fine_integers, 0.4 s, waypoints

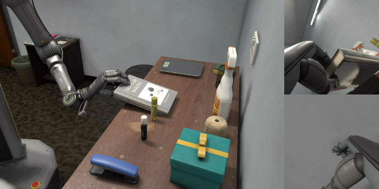R 702 -277 310, 88 45 -14, 46 -89 3, 114, tips 18 -13 147, 25 124 148, 5 125 149, -15 125 145, -33 123 122. L 360 648 58, 27 95 -18, -15 -15 -98, 25, tips 18 -34 148, 24 -77 149, 5 -78 148, -14 -78 145, -33 -75 130. Camera 1205 331 574, -77 36 -53, 43 90 0
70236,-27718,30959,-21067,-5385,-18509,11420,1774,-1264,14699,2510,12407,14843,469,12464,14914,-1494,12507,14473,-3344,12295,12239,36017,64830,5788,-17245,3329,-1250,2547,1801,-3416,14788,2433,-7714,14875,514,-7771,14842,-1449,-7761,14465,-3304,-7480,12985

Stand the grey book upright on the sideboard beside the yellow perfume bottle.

70253,-27708,30939,-21064,-5379,-18504,11420,1774,-1264,14699,2510,12407,14843,469,12464,14914,-1494,12507,14473,-3343,12294,12240,40347,68998,15942,-21240,6151,1443,1078,2306,-7913,12677,2373,-5270,13916,560,-6527,14355,-1456,-7137,14304,-3270,-7538,12984
